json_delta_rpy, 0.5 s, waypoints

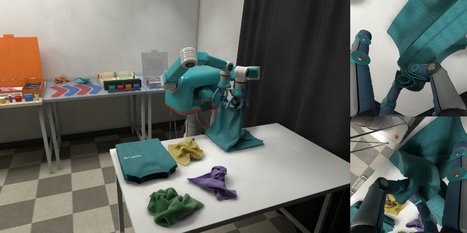R 309 -9 1075, 0 0 -100, 98 -19 0, 2, tips 0 -9 120, 84 0 118, 0 7 119, -75 0 122. L 475 -45 1075, 0 0 -100, -98 20 0, 1, tips 0 8 120, 76 0 122, 0 -7 119, -76 0 122. Base. Camera 1480 -1177 1615, -76 52 -39, 55 84 3

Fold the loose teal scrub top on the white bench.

{"right": {"position": {"x": -0.3, "y": -1.1, "z": 0.9}, "rotation": {"roll": 0.0, "pitch": 0.1, "yaw": -0.5}, "grip": 0.00, "thumb": {"thumb_x": 0.0, "thumb_y": 16.9, "thumb_z": -12.1}, "index": {"index_x": -0.2, "index_y": 0.0, "index_z": 0.1}, "middle": {"middle_x": 0.0, "middle_y": -23.6, "middle_z": -18.2}, "ring": {"ring_x": -0.7, "ring_y": 0.0, "ring_z": -0.4}}, "left": {"position": {"x": -1.2, "y": -3.2, "z": -0.2}, "rotation": {"roll": 0.0, "pitch": 0.1, "yaw": -0.5}, "grip": 0.00, "thumb": {"thumb_x": 0.0, "thumb_y": -17.6, "thumb_z": -12.9}, "index": {"index_x": -0.3, "index_y": 0.0, "index_z": 0.1}, "middle": {"middle_x": 0.0, "middle_y": 24.1, "middle_z": -19.2}, "ring": {"ring_x": 0.3, "ring_y": 0.0, "ring_z": 0.1}}, "base": {"forward": 3.5, "left": 0.7, "turn_left": -0.6}}
